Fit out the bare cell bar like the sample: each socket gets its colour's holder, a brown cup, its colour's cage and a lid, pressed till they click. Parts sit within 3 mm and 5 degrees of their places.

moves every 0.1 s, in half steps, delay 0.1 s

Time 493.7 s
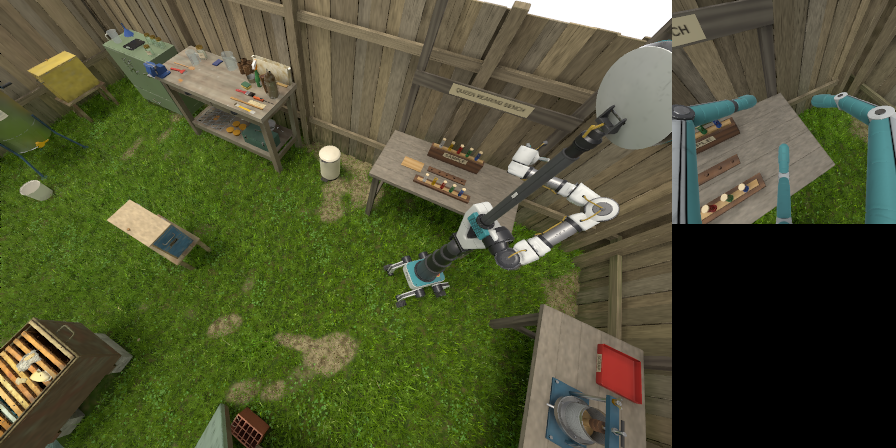C563 R768760488570556545524541412079t500454699i540523699m460523700e766718383

B446548557
B445549558
B444550558
B443551559
B443551559
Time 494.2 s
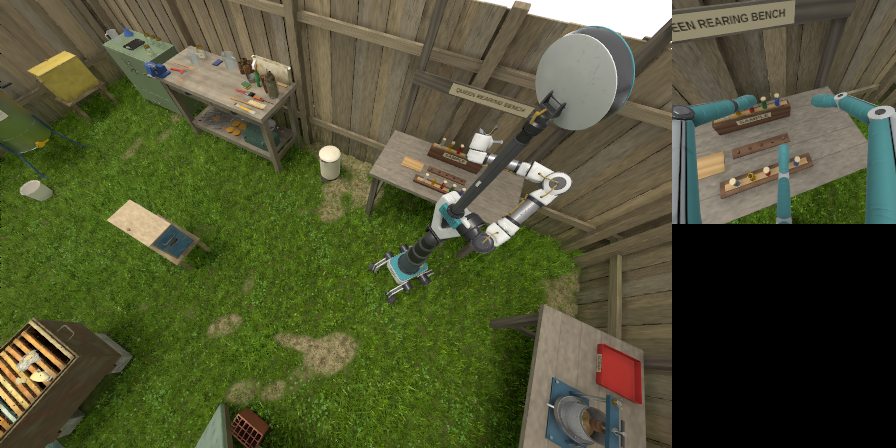C563 R710760518559556559542541419079t500454699i540523699m460523700e730718415

B443550559
B443550559
B444549558
B446548556
B448547554
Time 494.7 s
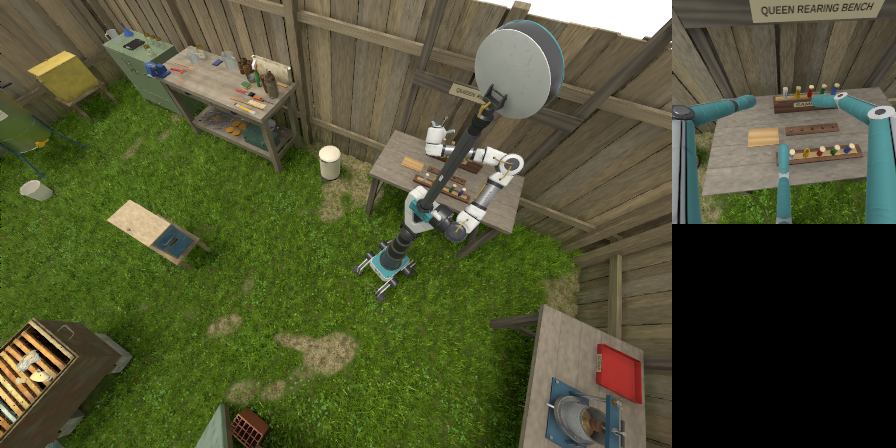C563 R645760535545556570558541430079t500454699i540523699m460523700e687718439

B450545553
B452543551
B454541548
B457539545
B460537542
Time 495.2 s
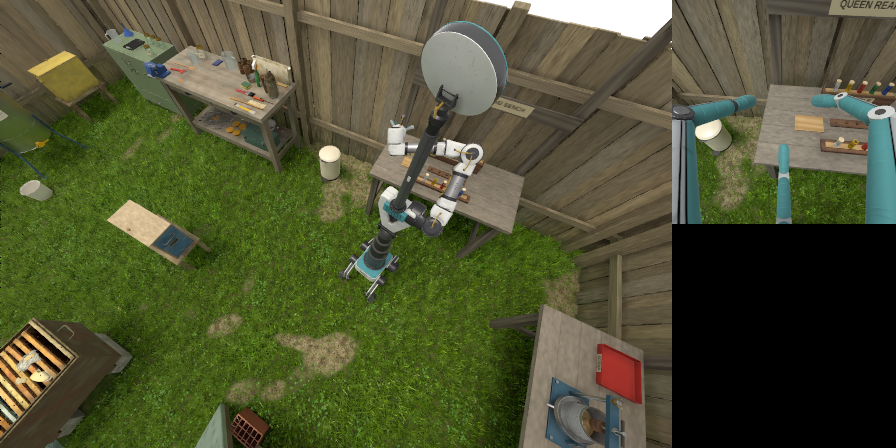C563 R587760539531556577570541442079t500454699i540523699m460523700e648718451

B464534538
B467531535
B471527531
B474523527
B479520523
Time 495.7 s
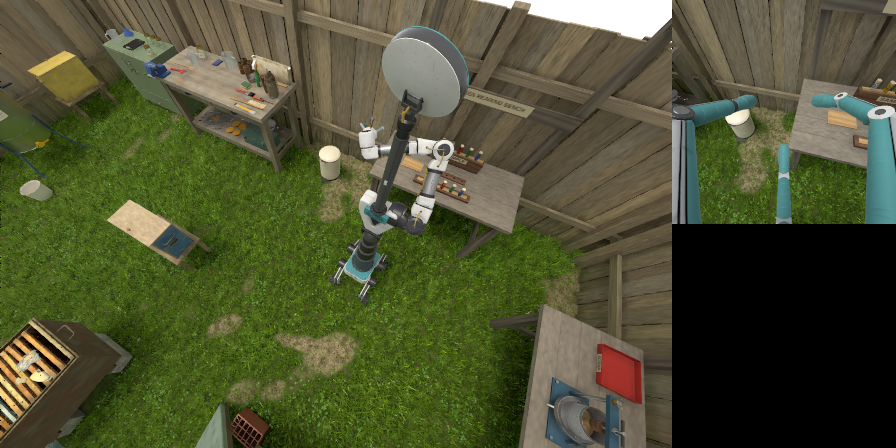C563 R546760535520556580577541452079t500454699i540523699m460523700e620718456

B483516519
B487513514
B491509510
B495505505
B499502503
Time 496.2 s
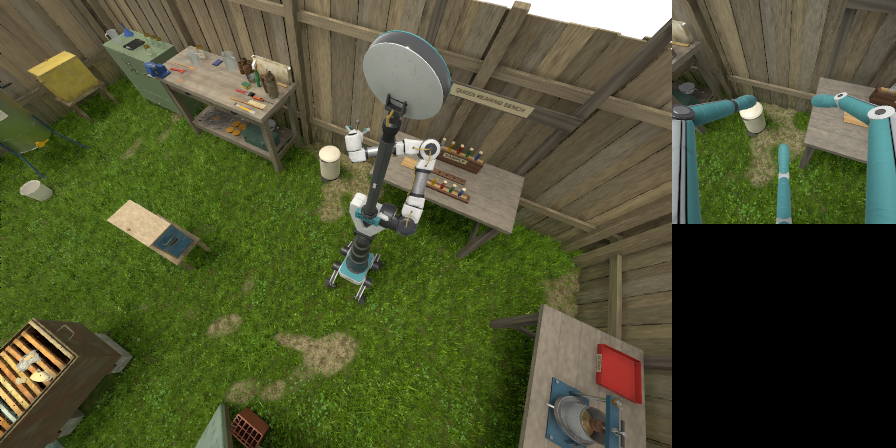C563 R529760531516556582580541456079t500454699i540523699m460523700e609718456

B502504504
B504510508
B505516512
B507522516
B509527521
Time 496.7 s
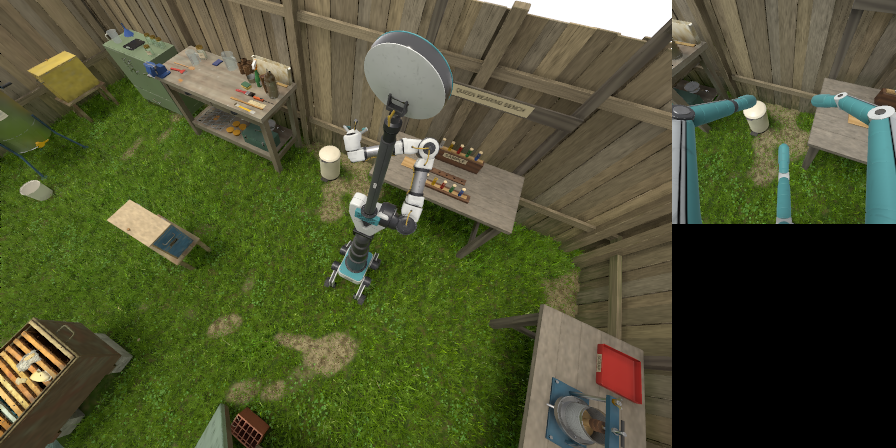C563 R525759533513556582581542459079t500454699i540523699m460523700e602718464

B510532525
B511536529
B513541533
B514545537
B515549540
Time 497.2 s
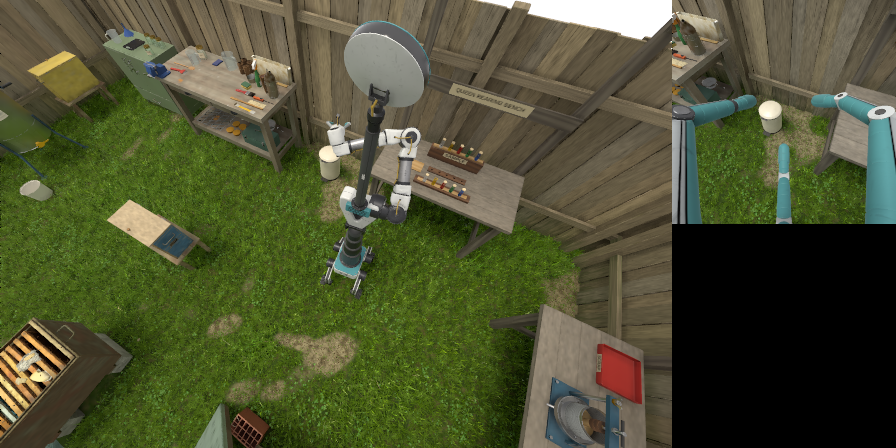C563 R496760545505556583585542467079t500454699i540523699m460523700e579718484

B516553543
B518557546
B518561549
B519564551
B519567553
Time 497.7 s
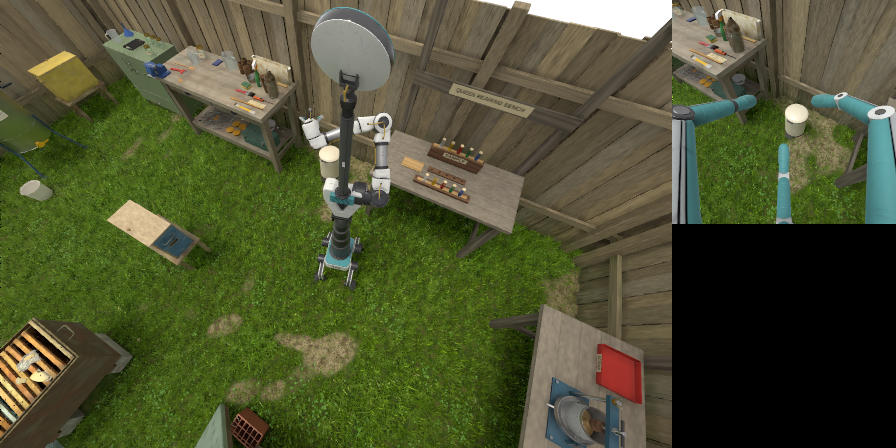C563 R451760556491556582589542482079t500454699i540523699m460523700e542718511

B520568555
B520570556
B521571557
B521573558
B521573559
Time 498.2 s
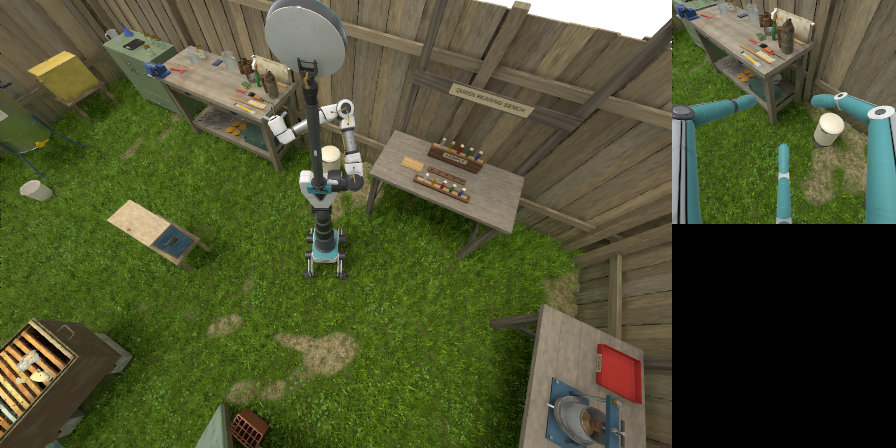C563 R393760559474556579591542501079t500454699i540523699m460523700e491718534

B521574559
B521573558
B521573558
B521571557
B521570556
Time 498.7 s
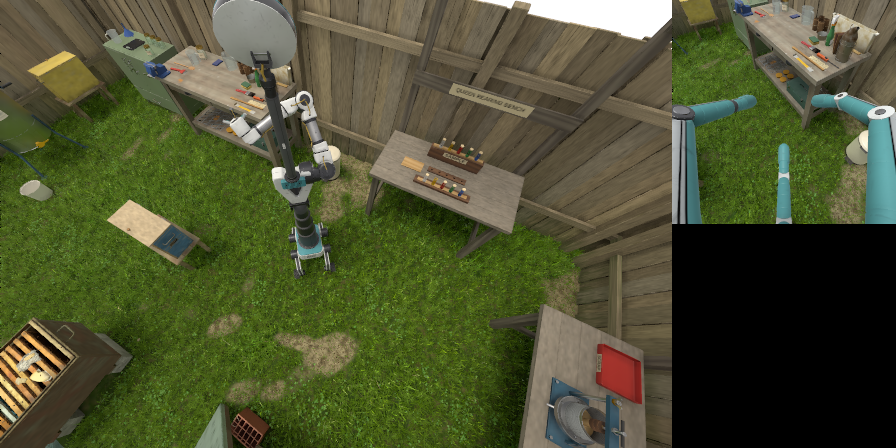C563 R333760550458556571589541520079t500454699i540523699m460523700e435718546

B520568554
B519565553
B518562550
B518560548
B517557545
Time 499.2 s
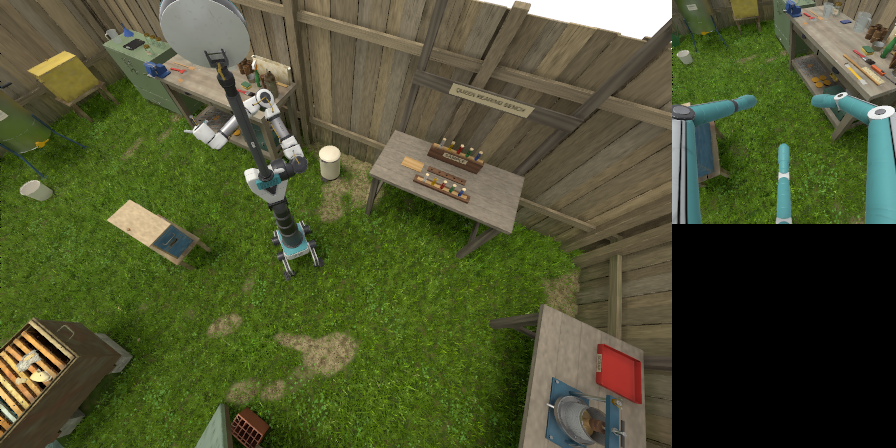C563 R282760530445556562583541537079t500454699i540523699m460523700e384718547

B516553543
B515549539
B514544536
B512539532
B511535528
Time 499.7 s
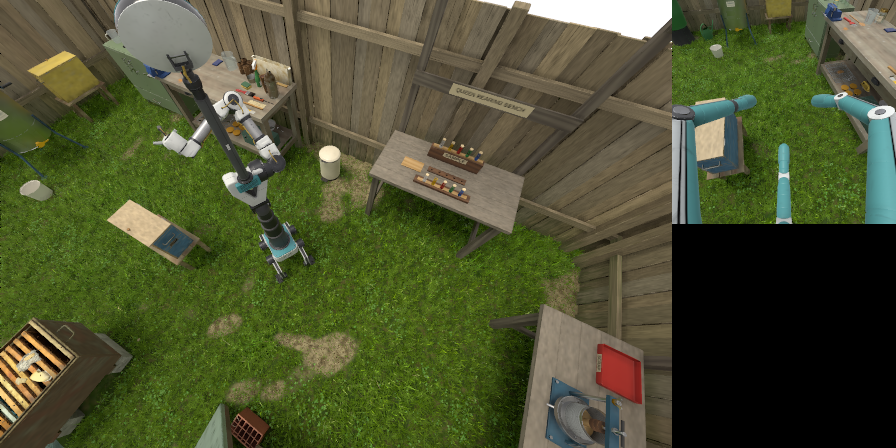C563 R245760509436556553577541549079t500454699i540523699m460523700e347718541

B510530524
B508525520
B506519516
B505514512
B503509507
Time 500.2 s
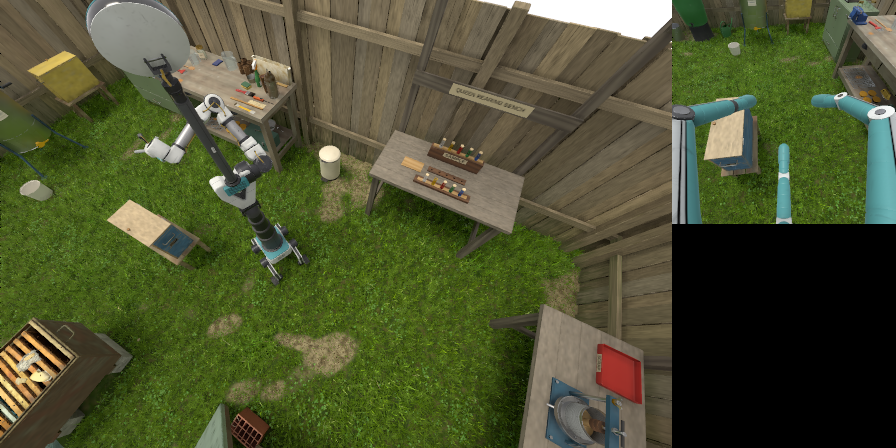C563 R228760495432556548573541555079t500454699i540523699m460523700e329718537

hold
hold
hold
B500501502
B502504506
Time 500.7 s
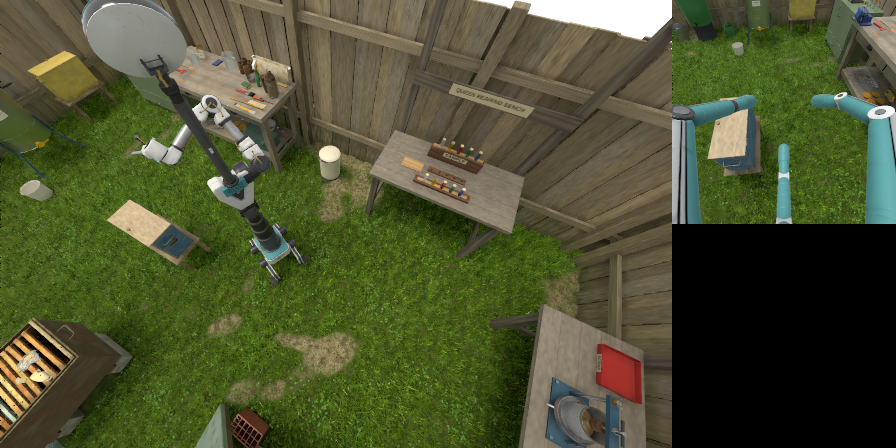C563 R227760494432556547572542555079t500454699i540523699m460523700e327718536

B503507511
B505511517
B506514524
B508518531
B510521536
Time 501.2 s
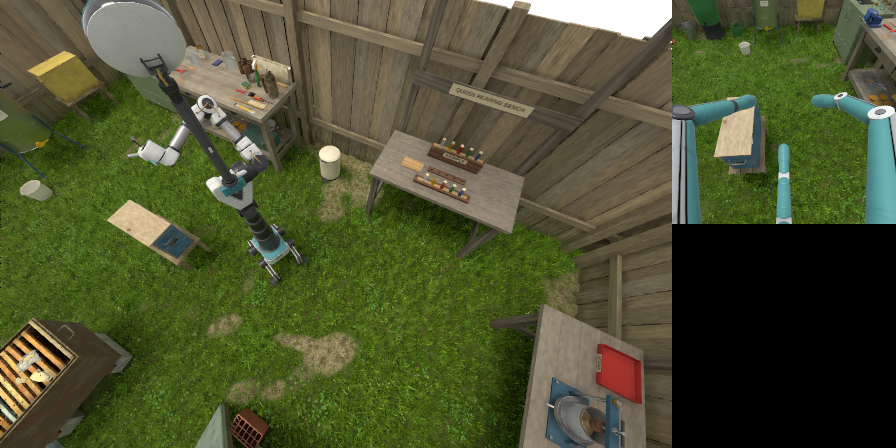C563 R220760486429556543569542559079t500454699i540523699m460523700e314718532

B511524542
B512527547
B513530552
B514533557
B515535562
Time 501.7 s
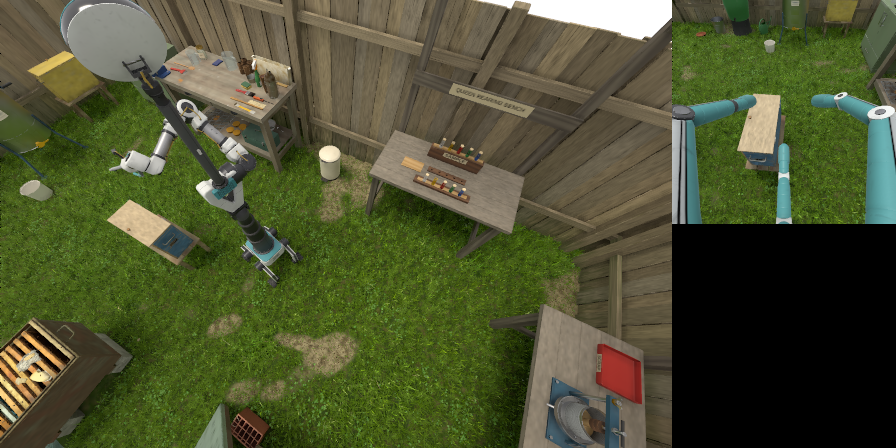C563 R202760460423556531558542570079t500454699i540523699m460523700e286718520

B516538567
B517541571
B518543574
B519545577
B519547580
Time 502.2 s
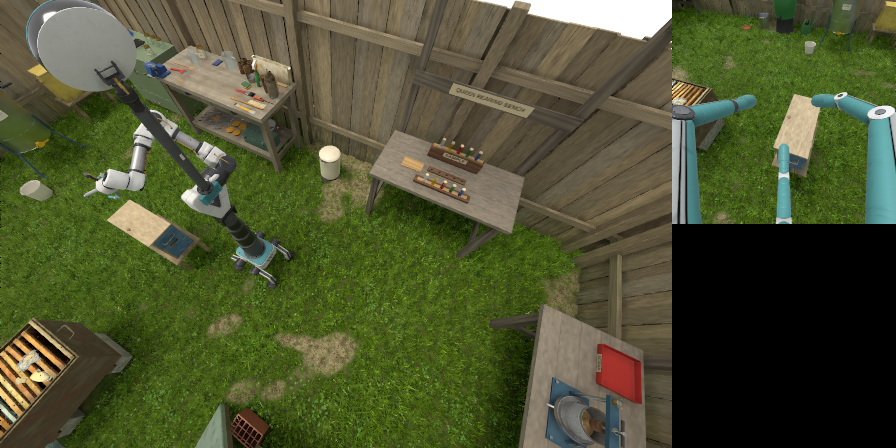C563 R184760415418556510538542583079t500454699i540523699m460523700e249718494

B519548582
B519549584
B520550586
B520551587
B521551587
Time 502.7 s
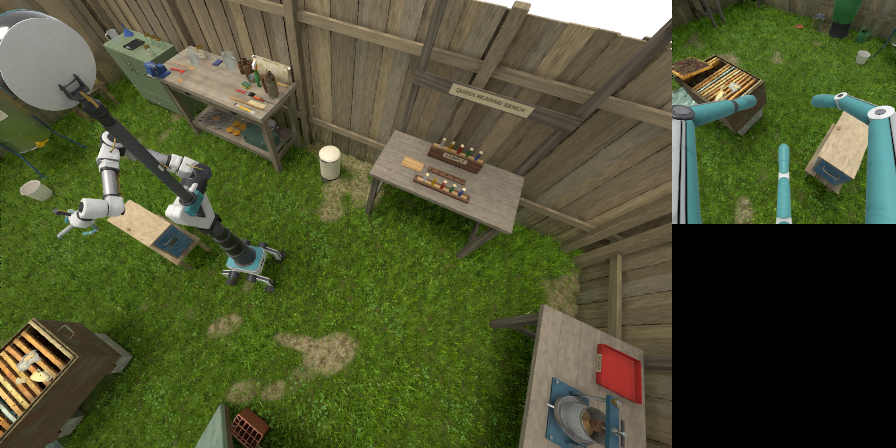C563 R178760358418556484511541590079t500454699i540523699m460523700e215718452

B520551588
B520551588
B520551587
B520550585
B520549584
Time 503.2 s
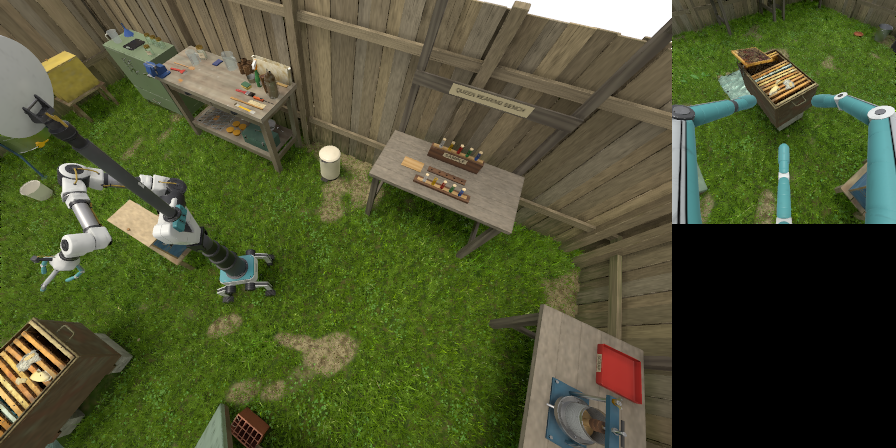C563 R191760299428556459482541589079t500454699i540523699m460523700e196718401

B519548582
B519546580
B518545577
B517543574
B516540570
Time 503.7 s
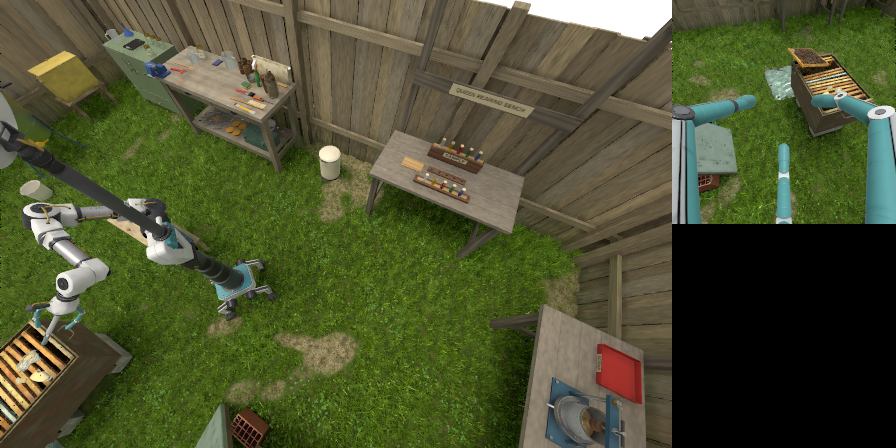C563 R219760251443556440457541580079t500454699i540523699m460523700e194718351

B516537565
B515535561
B514533557
B513530552
B512527546
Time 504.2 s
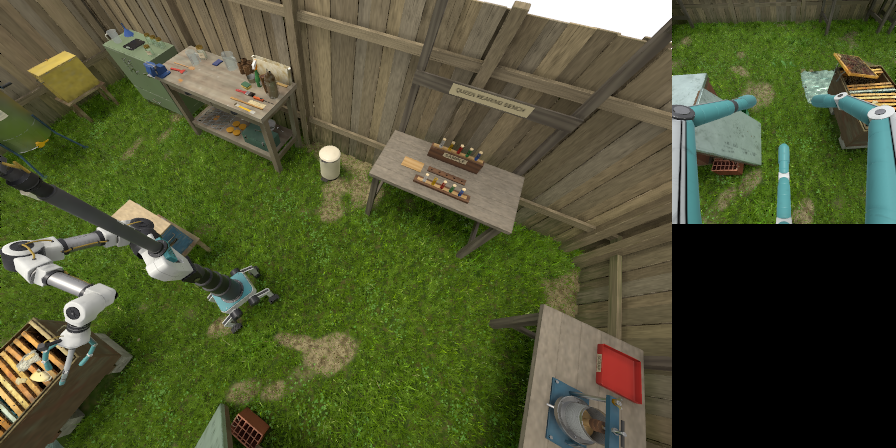C563 R249760220458556428439541568079t500454699i540523699m460523700e201718314

B511524541
B509520535
B508516529
B506513523
B505510518
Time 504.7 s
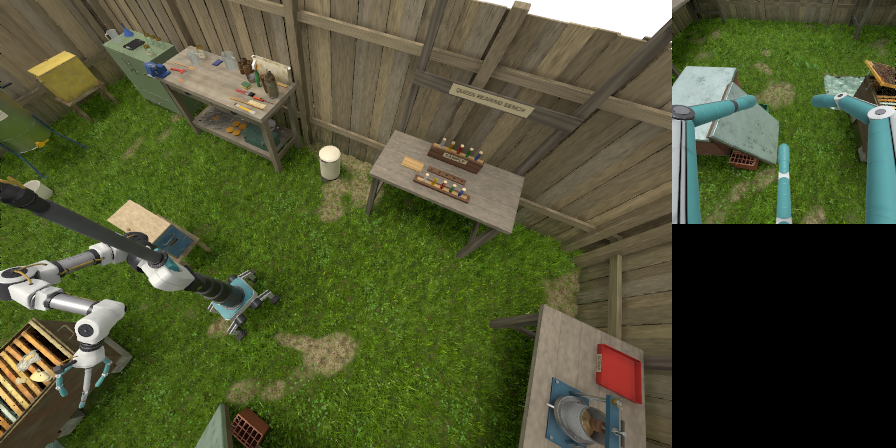C563 R271760206468556424431541559079t500454699i540523699m460523700e209718294

B503506511
B501503505
hold
hold
hold
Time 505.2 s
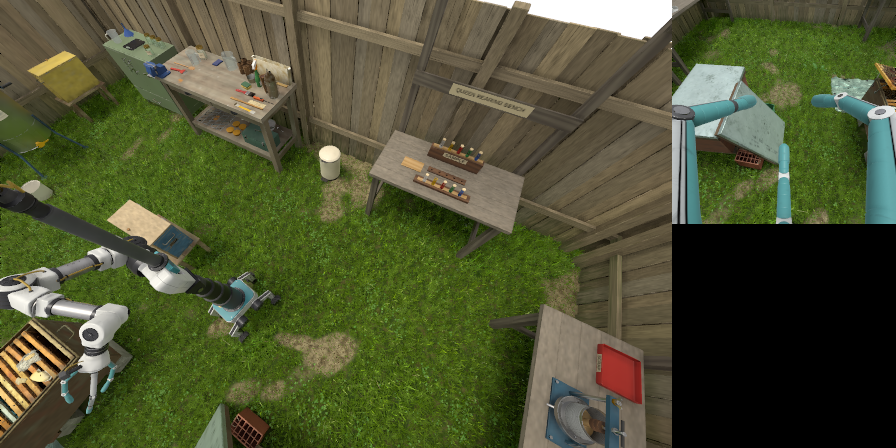C563 R275760203470556423429541557079t500454699i540523699m460523700e210718291

hold
hold
hold
hold
hold
B502499501
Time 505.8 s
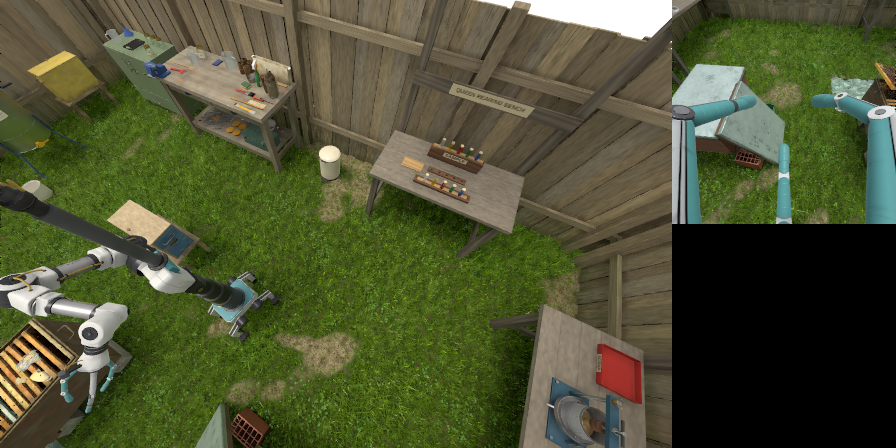C563 R275760204470556423429542557079t500454699i540523699m460523700e210718291

B503498501
B505498501
B505498501
B506497501
B507497502
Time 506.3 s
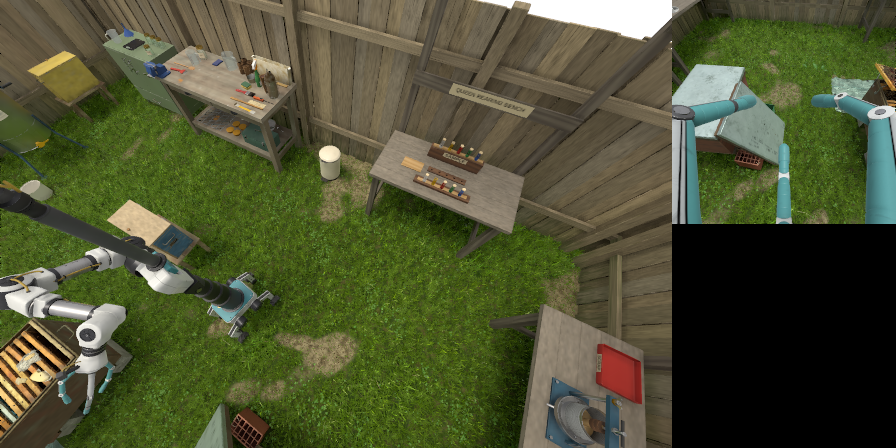C563 R273760202470556422429541557079t500454699i540523699m460523700e208718290

B508497502
B508496502
B508496502
B509496502
B510496502
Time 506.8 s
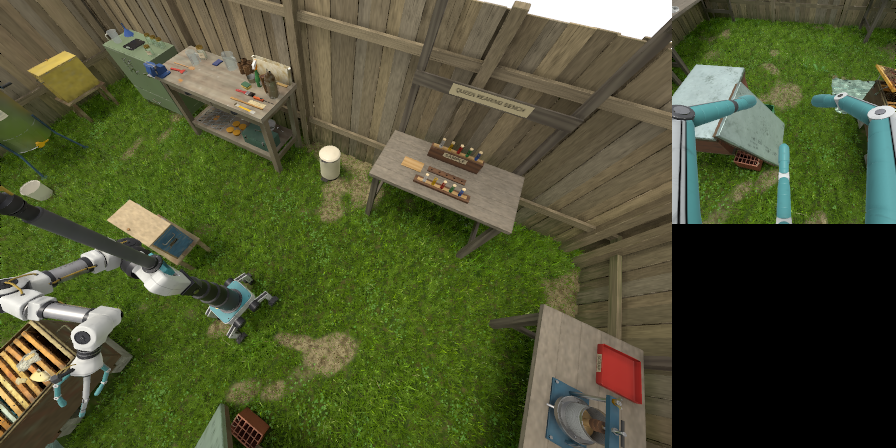C563 R270760200471556422429542556079t500454699i540523699m460523700e204718287

B510495503
B510495503
B510496503
B510496502
B510496502
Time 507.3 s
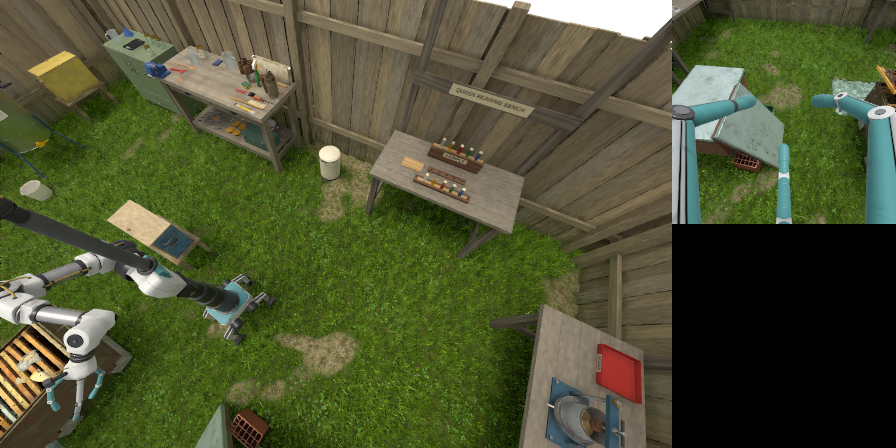C563 R266760197472556422428542556079t500454699i540523699m460523700e200718283

B509496502
B509496503
B508496502
B508496502
B507497502
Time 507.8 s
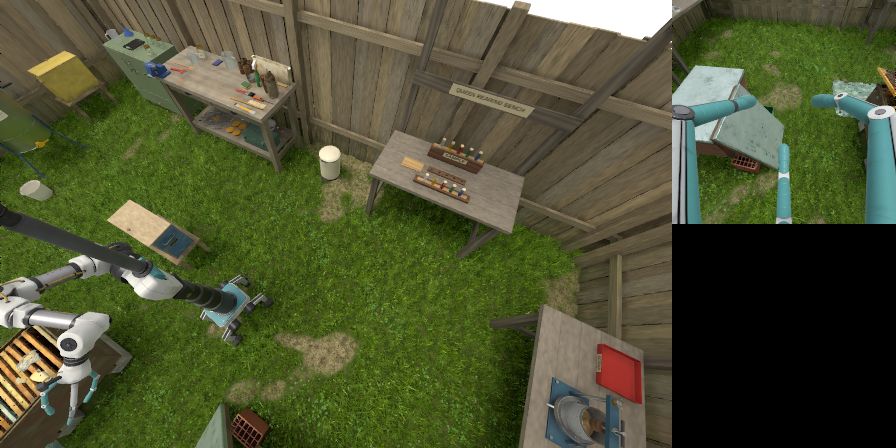C563 R262760195472556422428542555079t500454699i540523699m460523700e196718280

B506497502
B505498501
B504498501
B503499501
hold
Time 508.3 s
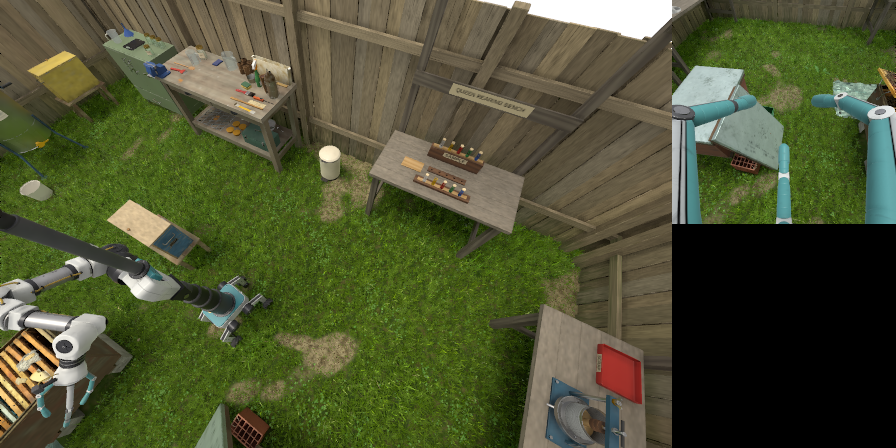C563 R261760193473556422427542555079t500454699i540523699m460523700e193718279

B501500500
hold
hold
hold
hold
hold
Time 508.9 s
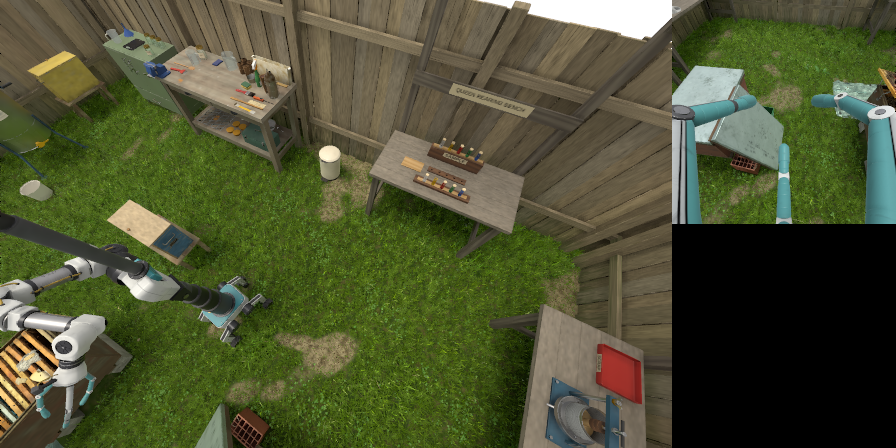C563 R260760193473556422427542555079t500454699i540523699m460523700e193718278

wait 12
R494504506502504495500t500501500i499500500m501500500
R479512512502508487500t500507500i494497500m506497500
R449530524504520470500t500512500i490494500m510494500
R416546535507532455500t500512500i490494500m510494500
R386564547508544441500t500505500i496497500m504497500
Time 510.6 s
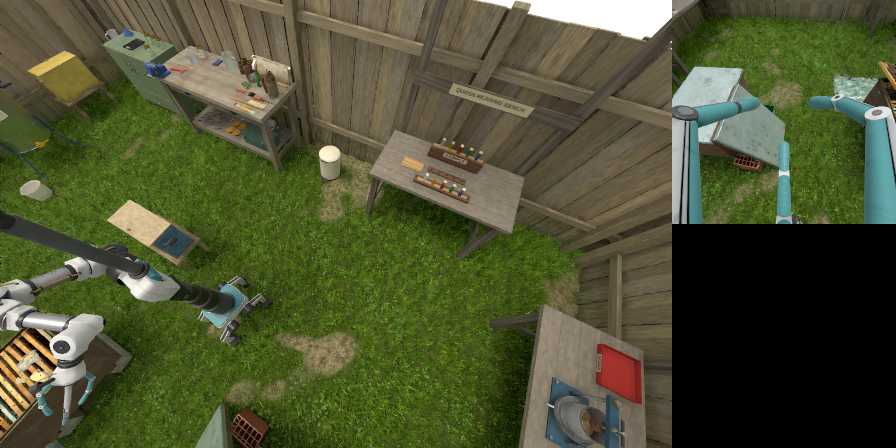C563 R256763195474559424434547559061t500464699i532519699m468519700e186721279

R366574555511554432500t500504499i494497499m506496499
R357580560514560431500t500502500i498499500m502499500
R354584562516566430500t500504500i496498500m504498500
R352586563518570433500t500504500i496497500m505497499e366580572
R352586563519572435500t500501500i499499500m502499500e374580583
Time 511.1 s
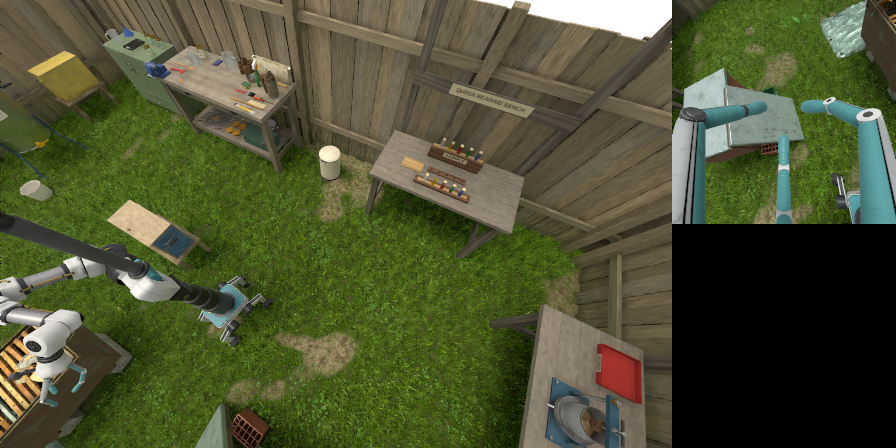C563 R230778207479575438486561578047t500470699i526515699m474515699e159735288

R355586564519576439500t500503499i496498499m504498499
R359588566519578444500t500499501i501501501m499501501
R366596572519578448500t500499501
R372602579518578454500i502501501
R382610588516576459500
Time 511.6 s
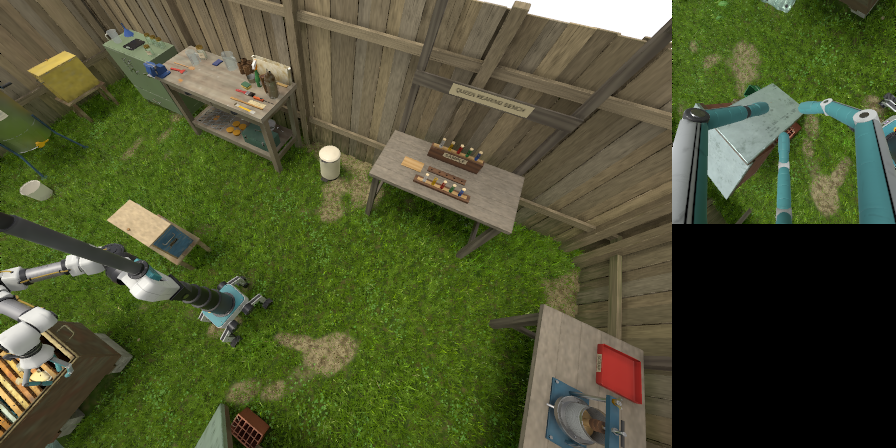C563 R202797221485589457548545575044t500471700i525514700m476514700e138751307

R387616594514576463500e430580630
R392618598513576465500
R394620602512576468500
R395620604512576473500
R395622604513576474500
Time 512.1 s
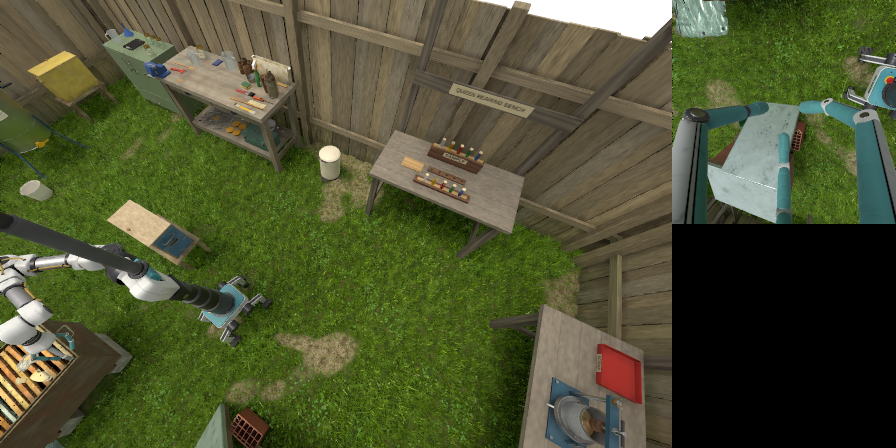C563 R180820240491595471588522543045t500471700i525515700m476514700e127767332

R395622604514578476500
R394622602515578478500
R394622602516580480500
R394622602517580481500e512548630
R394622602516580484500
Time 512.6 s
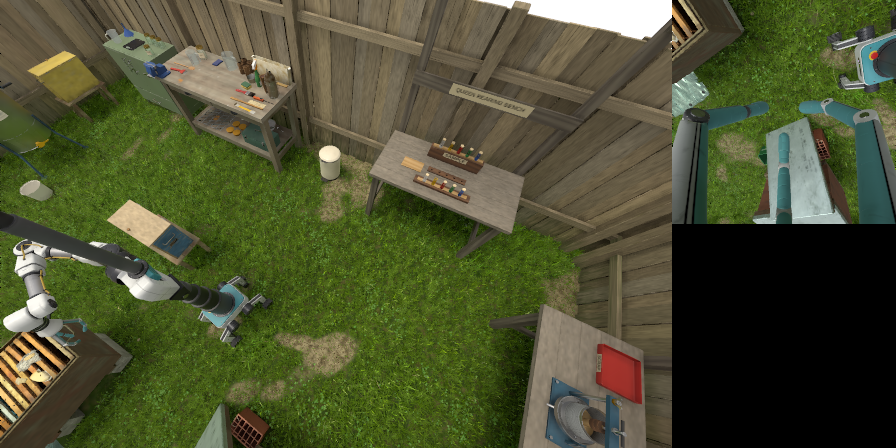C563 R159845261495599484600504493045t500471700i525515700m476514700e126780358

R396620601517578486500
R402614595518574490500
R411602588517568493500
R430578568513552495500
R454554548510536497500
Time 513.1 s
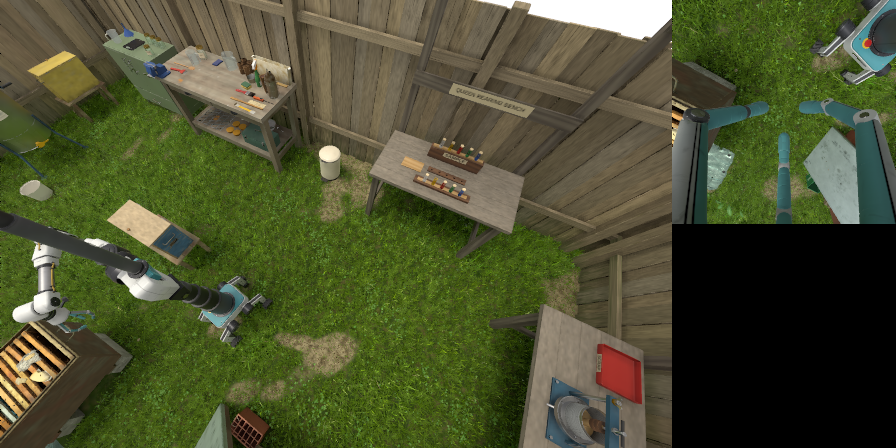C563 R139867280499600497584499446045t500471700i525515700m476514700e129786374

R474528528504520500500
R491512512503510501500
hold
hold
hold
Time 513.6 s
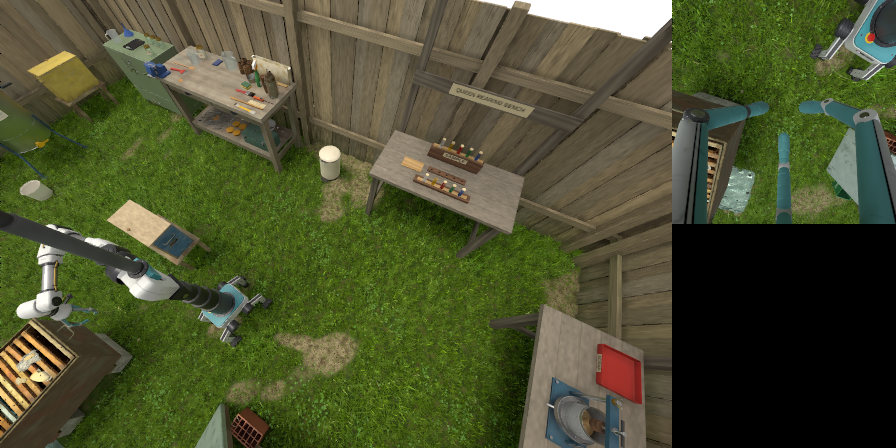C563 R135873285500600500577500436045t500471700i525515700m476514700e130787376

hold
R502498499
R504500498
R503502496
R503506494498500501500
R503510489
R504514486
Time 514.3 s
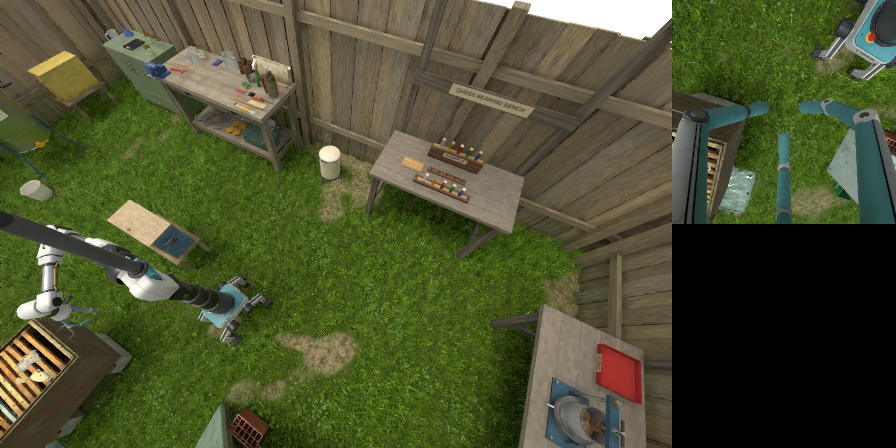C563 R135873285500600500577500436045t500471700i525515700m476514700e130787375

R503518485497500499500e499514494
R504524482496500500500e500522491
R506528478e500530491
R507532476495502498500e501534493
R508536473495502498500e500536488
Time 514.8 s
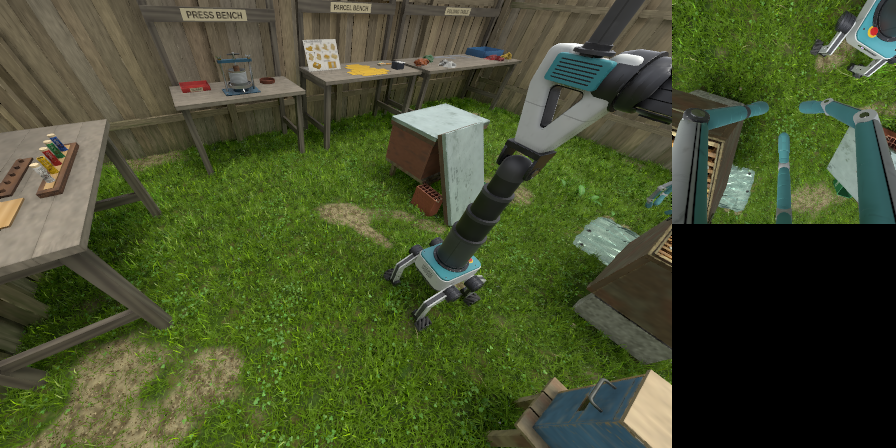C546 R811627406501600502466499594045t500471700i525515700m476514700e769540325

R506540529505502499500e506536510
R503544530506502497500e502538508
R502550532508504498500e499546509
R501554533510504499500e497552510
R498560531510506499500e494556510
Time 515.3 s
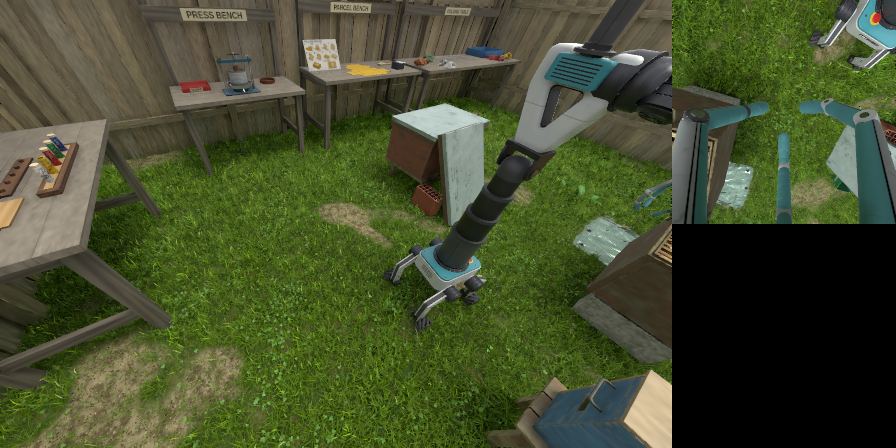C546 R813636412502600506468495595045t500471700i525515700m476514700e771549327

R495564532510506499500e490560508
R493568528509508501500e486564508
R490570529511508502500e482568508
R489574523511510502500e474572505
R484578519511512502500e467572501
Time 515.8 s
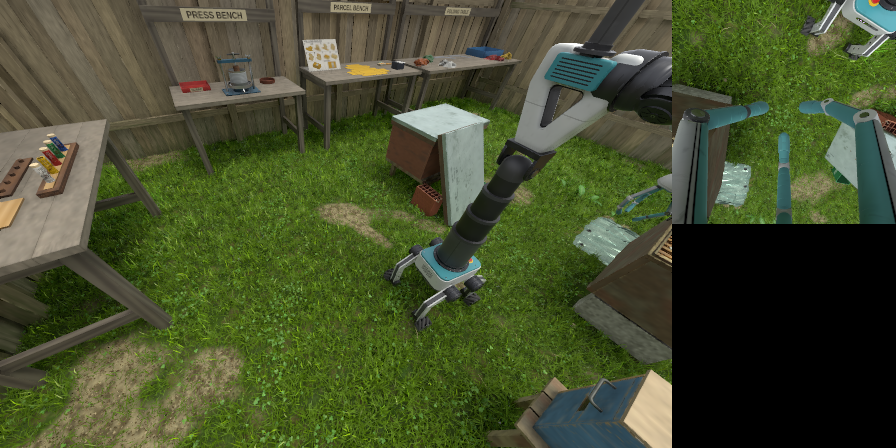C546 R812649418501599512472488595045t500471700i525515700m476514700e769562330

R480580511511514502500e459572499
R475584506511516502500e454570496
R473586498508518502500e446570494
R469588489508520502500e440568492
R467588478505522503500e433566491
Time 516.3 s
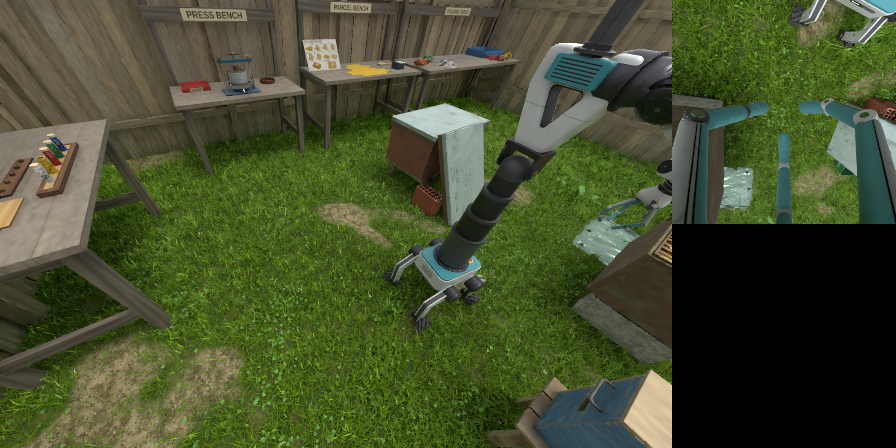C546 R809666420501598519482482597045t500471700i525515700m476514700e760576330

R463590469505522503500e426562487
R459590460502524504500e420558486
R453590449502524504500e417552484
R450588438500524504500e412546483
R447588429498524503500e409540481
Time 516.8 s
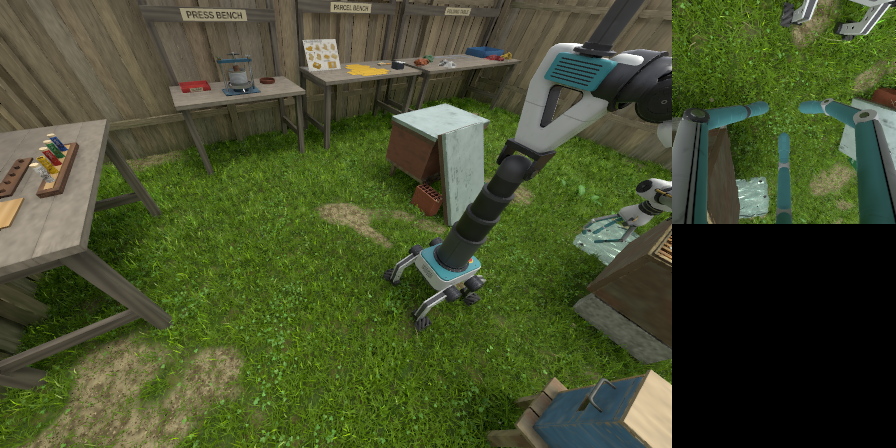C546 R801683413501598522498478598045t500471700i525515700m476514700e745587327

R444584421496526502500e407532480
R440582413494526503500e407526480
R436576407491526504500e408520478
R433570400491524504500e410514480
R434564396489522503500e410508480
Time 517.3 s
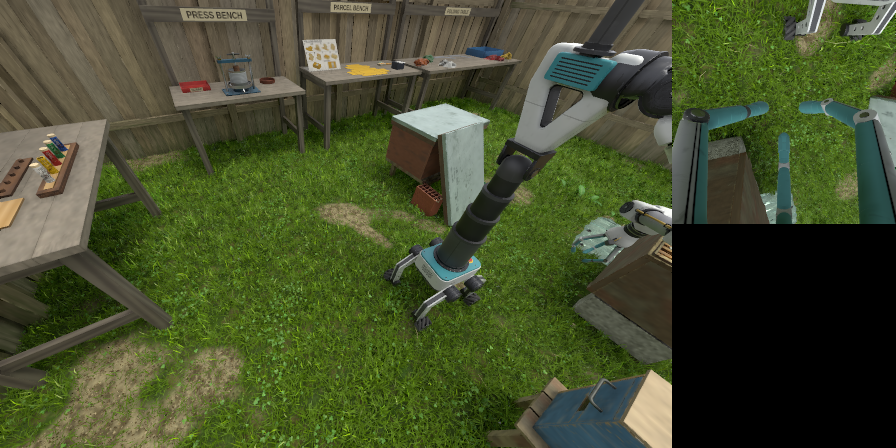C546 R791700397502598519515481597045t500471700i525515700m476514700e728593324

R432558395487520502500e414502480
R430552394487520502500e418496482
R431544397486518504500e424492483
R434538399486518504500e429490483
R436532404486516504500e436488486
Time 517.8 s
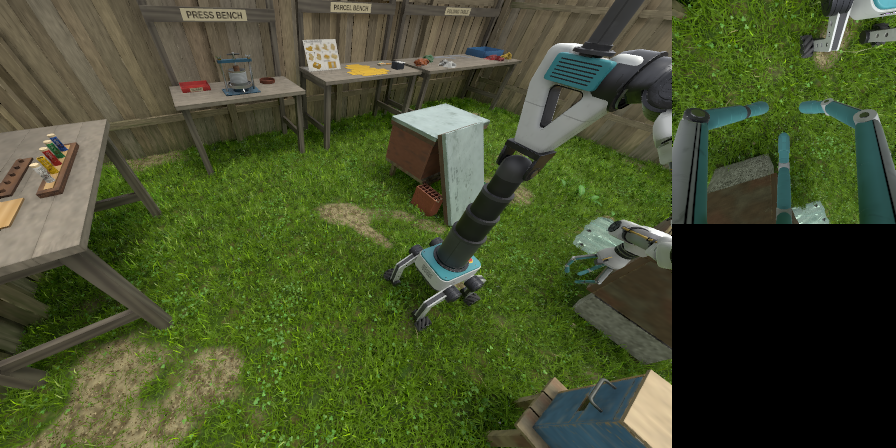C546 R778711376502599511528489595045t500471700i525515700m476514700e712592320

R441526412487514502500e441488486
R445520419487512502500e449486488
R450516427490510501500e455486490
R458512438490508501500e463488492
R465508449492506502500e471490494
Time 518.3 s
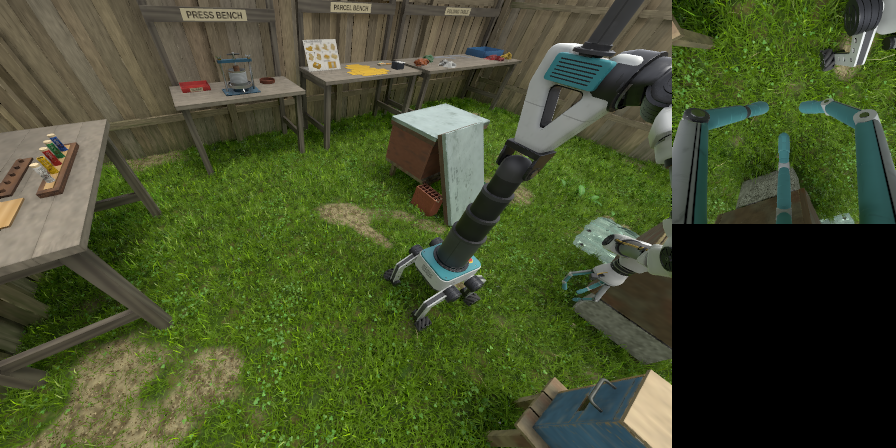C546 R767716359500600504537496593045t500471700i525515700m476514700e701590318

R473504463493504500500
R482502475496504500500
R488500486
hold
hold
